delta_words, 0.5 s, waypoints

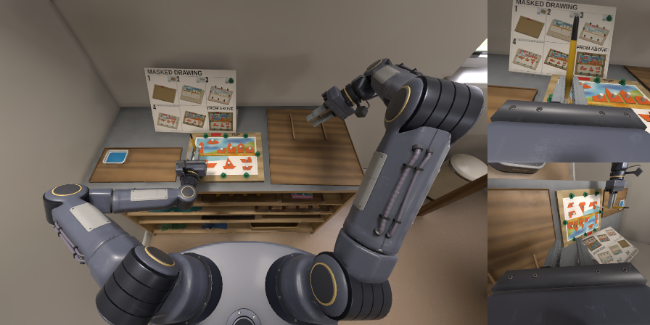R 246 497 515, -64 77 -1, -77 -64 0, 28. L -204 656 503, -2 10 99, 100 0 2, 12. Base. Head 0 56. Camera 768, 0 83 56, 100 0 0

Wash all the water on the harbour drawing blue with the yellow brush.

R right 0 L right 8 up 4 near 7 tipnear 1 tipleft 4 close 12 B500500500 E500500
